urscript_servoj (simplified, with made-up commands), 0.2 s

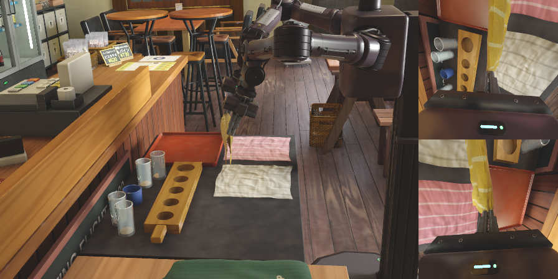R joints 107 22 -112 101 -63 -8 68, 540 -39 175, 37 8 -93, 91 17 38, 2. L joints 107 44 -111 116 -73 -15 81, 499 180 175, 37 7 -93, -91 -17 -37, 2. Torso joints 749. Base. Camera 264 1737 744, 18 -92 -35, -98 -18 -5
right: servoj([1.8626, 0.3770, -1.9491, 1.7562, -1.1060, -0.1456, 1.1803])
right: rq_move(250)
left: servoj([1.8691, 0.7717, -1.9454, 2.0325, -1.2708, -0.2624, 1.4174])
left: rq_move(250)
set_torso([0.749])
set_base([0.000, 0.000, 0.0000])

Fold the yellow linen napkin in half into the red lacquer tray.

right: servoj([1.8625, 0.3739, -1.9489, 1.7542, -1.1070, -0.1456, 1.1811])
right: rq_move(255)
left: servoj([1.8689, 0.7743, -1.9460, 2.0322, -1.2695, -0.2629, 1.4149])
left: rq_move(255)
set_base([0.007, -0.028, 0.0089])
